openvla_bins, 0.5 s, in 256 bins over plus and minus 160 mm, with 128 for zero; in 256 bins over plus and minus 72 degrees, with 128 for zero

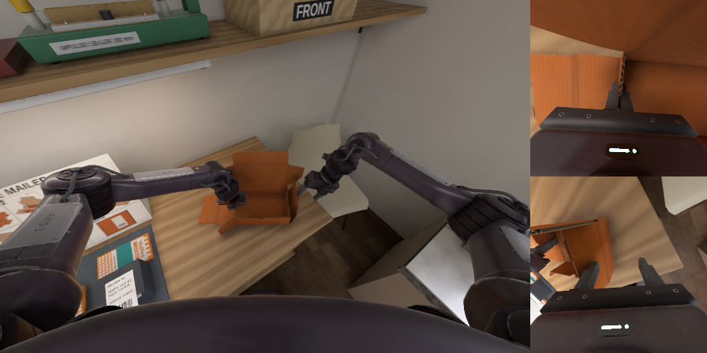R 168 76 703, -37 58 73, 93 22 29, 72. L -127 120 785, 0 36 93, 100 -1 0, 2. Base. Head 0 52. Camera 707, 0 -62 -78

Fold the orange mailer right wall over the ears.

78 113 131 152 138 107 174 128 128 128 128 128 128 0 128 128 128 128 128
